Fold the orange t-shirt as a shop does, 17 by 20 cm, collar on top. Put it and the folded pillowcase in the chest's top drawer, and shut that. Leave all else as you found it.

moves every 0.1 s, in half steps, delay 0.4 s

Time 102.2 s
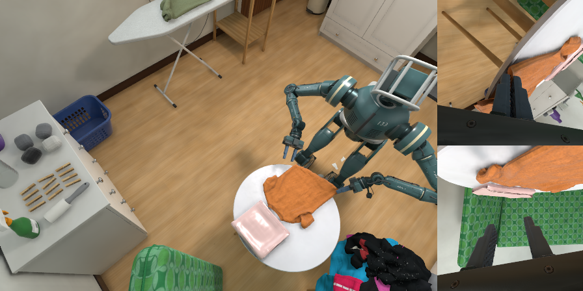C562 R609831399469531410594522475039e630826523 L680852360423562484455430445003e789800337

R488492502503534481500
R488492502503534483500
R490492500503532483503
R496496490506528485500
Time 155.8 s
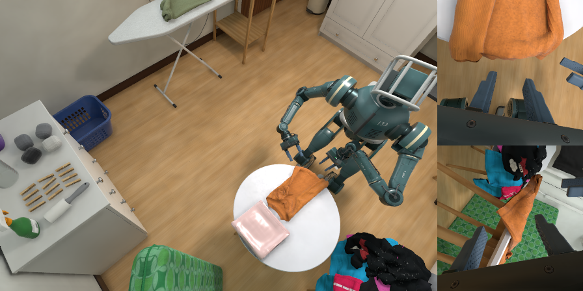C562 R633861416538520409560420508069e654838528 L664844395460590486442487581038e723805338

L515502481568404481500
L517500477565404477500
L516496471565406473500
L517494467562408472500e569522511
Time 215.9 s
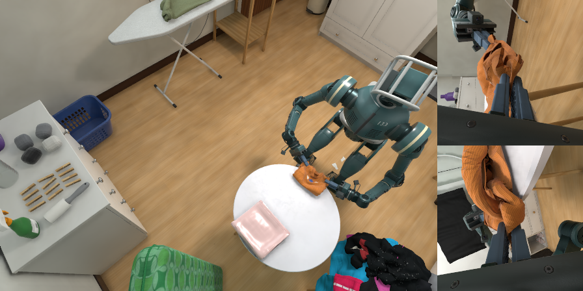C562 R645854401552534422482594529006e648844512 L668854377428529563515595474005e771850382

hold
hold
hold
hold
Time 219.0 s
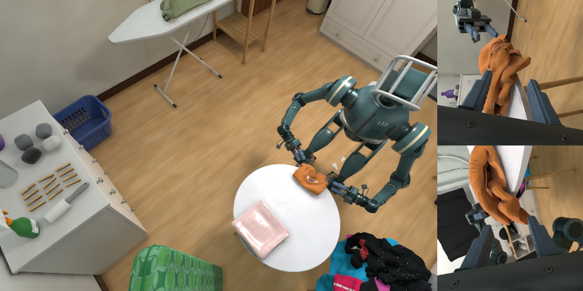C562 R638852410552535422482594530049e647841518 L677852370427529562516595474050e777847380

R499504508520510470500 L502504502493502509500
R499504508519510469497 L502506502495500509497
R497504507519508469500 L502506502495500509500
R497504507519508469500 L502506502493500509500
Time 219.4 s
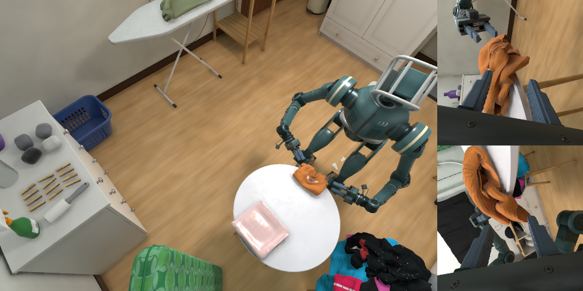C562 R638853411554534423494593537049e647841518 L677853370426529561513595471050e777847380

R499504506519508469500 L502504502493500509500
R499504508519508469500 L502504502493500509500
R497504507520508470500 L502506502493502507500
R497504507520510470500 L502506502493502507500
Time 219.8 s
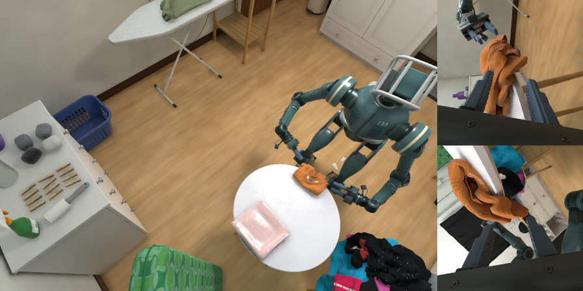C562 R637854412556532424517585549046e646840518 L678854370425526561506594467047e778848383

R497502507519510469500 L503504504493500509500
R497504509519508469500 L502504502493500509497
R497504509518508471500 L502504502493500509500
R499504506518508471497 L502506502493500509500
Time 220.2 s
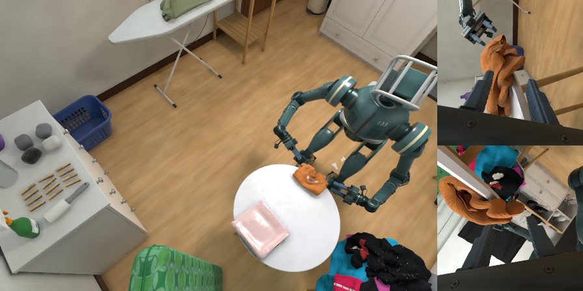C562 R637855414559530425539571559046e645839519 L678855370424524560500593463047e778848385

R497504507519510469500 L502506502493500509500
R497504507519508469500 L502504502493502509500
R501504504519508469500 L502504502495502507500
R504504499520508470500 L503504504495500507500
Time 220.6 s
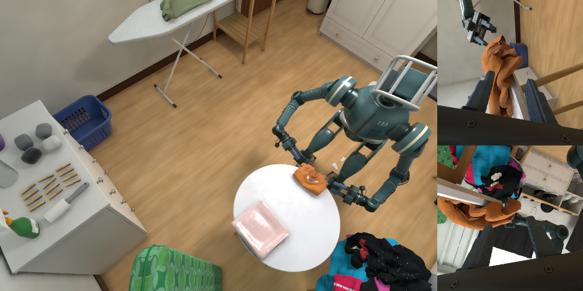C562 R636855415561527425557552564045e644839519 L679856371422522559494591458044e779848387

R506504499520510470500 L501504504493500509500
R506504499519510469500 L501504506493500509497
R506504499519508469500e497496505 L501504504493500509500
R506504499519508469500 L501504504493500509500
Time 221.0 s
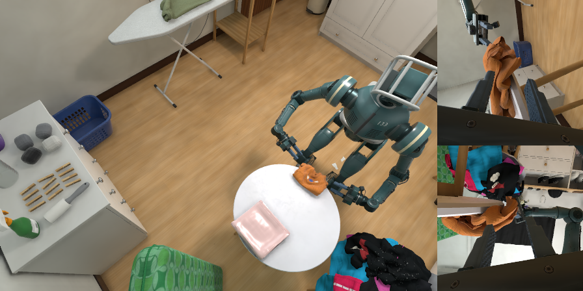C562 R636856416562523425570527566043e644838520 L679857371421520558488588454044e779849388

R504504499520508470500 L501504504493502509500
R504506499519508469500 L501504504493502509500
R504504499519508469500 L501504504493500509500
R504504499520510470500 L501504504493500509500
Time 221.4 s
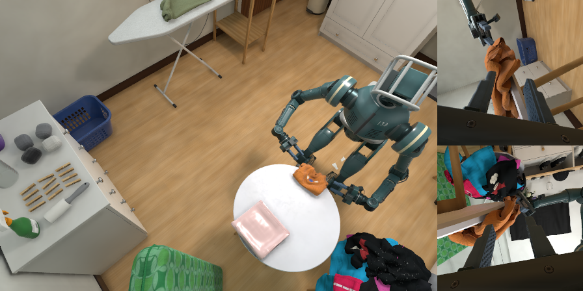C562 R637857416562519424577501563043e644838521 L679858372420517557482585450041e779849391

R504504499520510470500 L501504504493500507500
R504506497519508469500 L501506504495500507497
R504506497517508469500 L501506506495500509497
R504504499518508471500 L501504506493502509500e494504513
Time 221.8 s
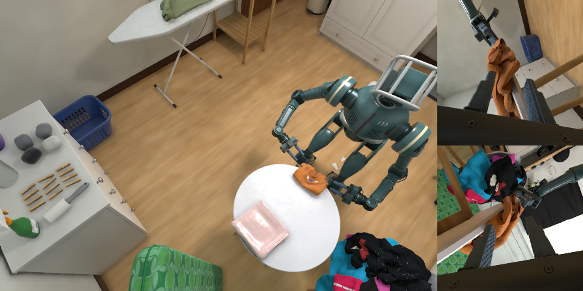C562 R638858416562516423578474557043e644838521 L679859373419514557476581446041e779850393

R506504499520508470500 L501502504493502509500
R504504499520508470500 L500502502493500509500
R504504499514508475500 L500504502495500507500
R502504500511506482500e497494507 L501504504497500505500
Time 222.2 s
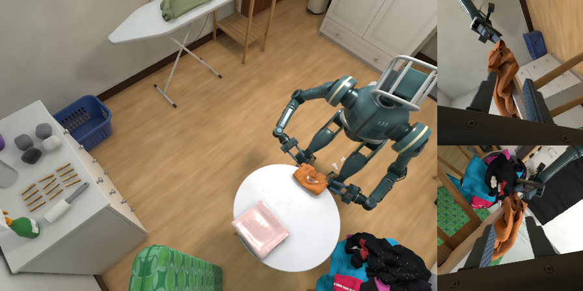C562 R639859416560513421572449547043e645838522 L680860374418511556471577443038e779850395

L500502502
hold
R500500500500500500500
hold
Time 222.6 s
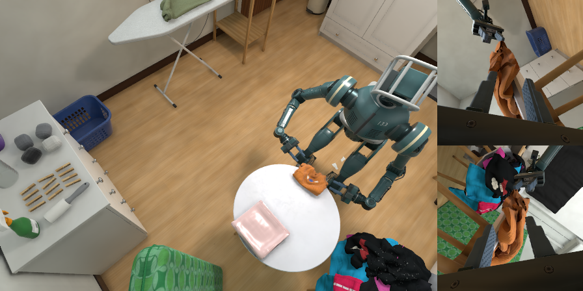C562 R640860416558511419563431536043e646837523 L680861374418509556467572440038e778850397

R502500498500500500496
R505500493 L494500503
R508502485500500500495 L487502506
R514504475 L477504510
R518506471 L471506511
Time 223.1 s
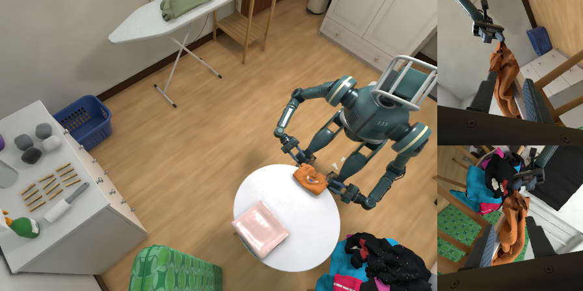C562 R640860415558511419561429534043e645837523 L680861375418509556466572439038e778850397

R521506468 L470506513
R521506468 L472506517
R521504468 L472504517
R521504468500500500497 L474502516
